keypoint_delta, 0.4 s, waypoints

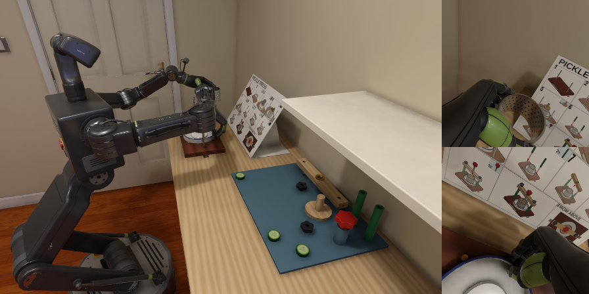R -33 594 1171, -26 97 2, 96 26 7, 1, tips 14 38 124, 20 55 125, 2 53 124, -13 48 121, -27 51 109. L -59 448 1383, 72 57 -38, -46 -1 -89, 86, tips 15 3 124, 21 -97 125, 4 -97 126, -13 -94 122, -28 -93 108. Base. Camera 637, 0 50 87, 100 1 0

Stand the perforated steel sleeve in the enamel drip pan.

R509461464492500518529505516t501491500i501509500m501511501r500516500l500514500 L495487490509499514494499489t500477501i500514502m501507500r500503500 B500500500
